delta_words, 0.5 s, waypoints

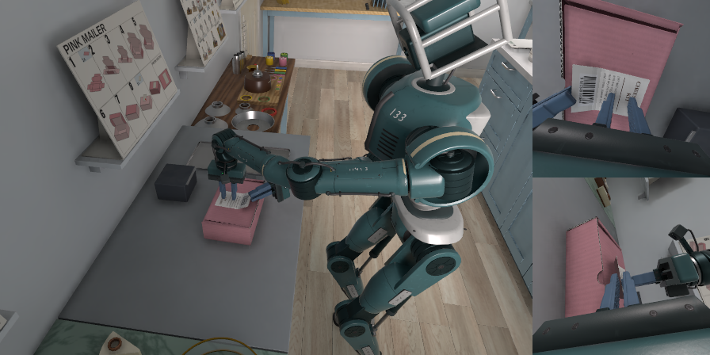R -39 775 884, -87 14 -47, -17 -98 3, 8. L -119 782 896, 0 100 0, -98 0 19, 24. Base. Camera 869, 0 62 78, 100 0 0

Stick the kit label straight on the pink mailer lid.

R right 35 up 1 away 30 ccw 3 open 1 L down 3 open 1 B500500500
